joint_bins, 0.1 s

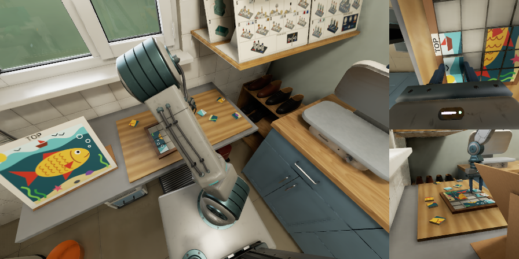R joints -37 33 -43 128 42 34 -139, 447 -1 890, 0 0 -100, 98 19 0, 47. Torso joints 533. Camera -6 124 1537, 57 -21 -79, -35 -94 0

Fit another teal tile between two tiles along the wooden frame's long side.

129 128 129 129 129 127 127 86 128
